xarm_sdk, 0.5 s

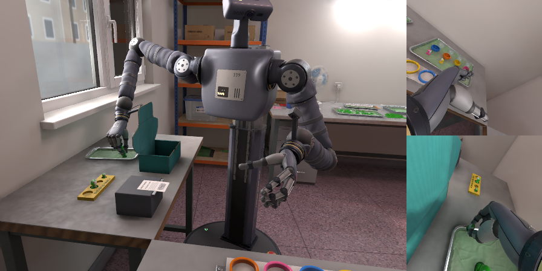R 300 -415 46, -4 19 -98, 98 21 0, 2, tips 15 35 124, 15 60 126, 7 44 69, -10 40 61, -21 40 55. L 529 256 191, 68 -68 -25, -68 -72 11, 96, tips 15 12 123, 21 -106 124, 4 -106 125, -13 -107 122, -28 -104 102. Base. Camera 1069 425 467, -83 -47 -30, -50 87 2
right.set_servo_cartesian([300.3, -414.6, 46.5, 179.7, -11.3, 102.3])
right.set_gripper_position(21)
right.move_thumb(15.0, 34.8, 124.5)
right.move_index(15.4, 60.5, 125.6)
right.move_middle(6.6, 43.9, 68.6)
right.move_ring(-9.8, 40.2, 60.6)
right.move_little(-20.6, 39.5, 54.5)
left.set_servo_cartesian([529.2, 255.7, 191.3, 156.1, -74.0, -20.2])
left.set_gripper_position(850)
left.move_thumb(15.0, 12.0, 123.1)
left.move_index(21.1, -105.7, 124.2)
left.move_middle(4.0, -106.2, 125.3)
left.move_ring(-12.6, -106.9, 121.5)
left.move_little(-28.2, -104.4, 102.2)
base.move(0.0, 0.0, 0.0)

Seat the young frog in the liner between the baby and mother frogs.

right.set_servo_cartesian([414.9, -404.9, 57.9, 177.5, -7.3, 90.4])
right.set_gripper_position(0)
right.move_thumb(17.0, 49.5, 119.7)
right.move_index(18.4, 46.2, 120.7)
right.move_middle(6.6, 43.9, 64.4)
right.move_ring(-9.7, 41.5, 56.9)
right.move_little(-21.1, 40.3, 51.8)
left.set_servo_cartesian([529.7, 255.9, 190.9, 156.0, -74.0, -20.1])
base.move(0.1, 0.0, 0.0)
